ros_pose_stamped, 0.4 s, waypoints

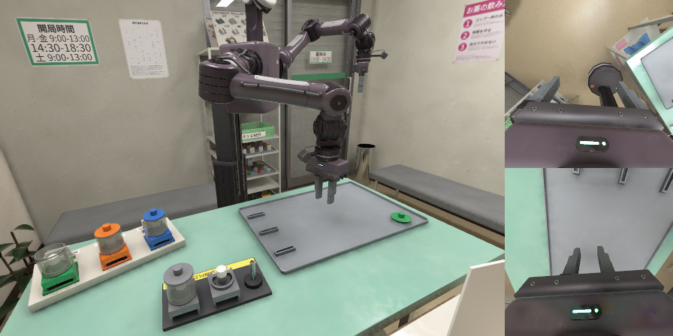R 408 -392 113, 0 0 -100, -85 52 0, 32. L 483 284 376, 0 0 -100, 0 -100 0, 110. Base. Camera 465 -1060 452, -37 86 -35, 93 38 -5
right_pose: {position: {x: 0.4076, y: -0.3925, z: 0.1126}, orientation: {x: -0.488, y: 0.873, z: 0.001, w: 0.001}}
right_gripper: {position: 0.0317}
left_pose: {position: {x: 0.4834, y: 0.2843, z: 0.3761}, orientation: {x: -1.000, y: 0.000, z: 0.001, w: 0.001}}
left_gripper: {position: 0.1100}
base: {forward: 0.0000, left: 0.0000, turn_left: 0.000}

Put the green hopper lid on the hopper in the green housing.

right_pose: {position: {x: 0.5356, y: -0.3233, z: 0.0876}, orientation: {x: -0.489, y: 0.872, z: 0.000, w: 0.000}}
left_pose: {position: {x: 0.4835, y: 0.2849, z: 0.3758}, orientation: {x: -1.000, y: 0.000, z: 0.000, w: 0.001}}
base: {forward: 0.0000, left: 0.0001, turn_left: 0.000}
